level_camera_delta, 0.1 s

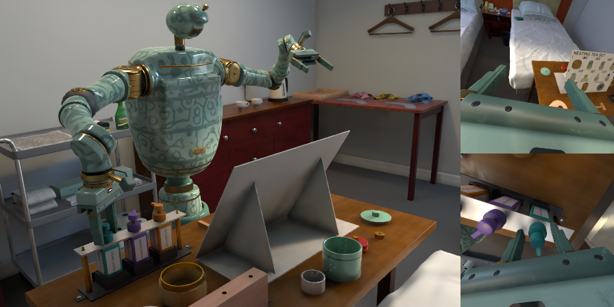R -298 405 826, 0 100 1, -24 1 -97, 48. L 329 104 1542, 45 40 -80, -87 0 -49, 110. Base. Camera 534, -1 27 96, 100 4 0

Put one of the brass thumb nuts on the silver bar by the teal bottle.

R500494501 L500500500 B500500500
